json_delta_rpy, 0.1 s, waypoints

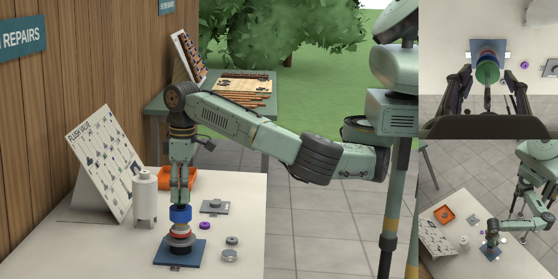R 700 143 177, -1 0 -100, 0 -100 0, 66. Base. Camera 496 1372 691, 11 -95 -29, -99 -12 2

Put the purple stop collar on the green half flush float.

{"arm": {"position": {"x": -19.9, "y": -2.3, "z": 30.0}, "rotation": {"roll": -0.1, "pitch": -0.8, "yaw": 0.4}, "grip": 0.42}, "base": {"forward": 0.3, "left": 0.6, "turn_left": 0.0}}
